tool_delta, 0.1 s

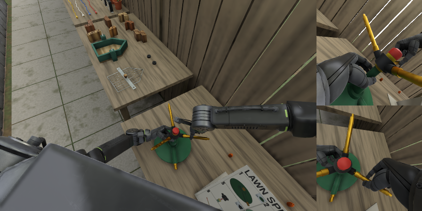R 146 590 235, -11 93 -36, 39 38 84, 2, tips 14 29 105, 13 50 106, 6 37 56, -8 35 50, -18 34 45. L 75 671 259, 86 4 -51, -51 1 -86, 16, tips 13 -25 104, 20 -53 105, 6 -54 105, -9 -36 47, -18 -35 43. Base. Camera 769, 0 83 55, 100 0 0

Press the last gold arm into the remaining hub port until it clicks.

R504500501499500500499t500499500i500501500m500500500r500500500l500500500 L500500499500500500485t502482494i498512496m499511495r500500500l500500500 B500500500
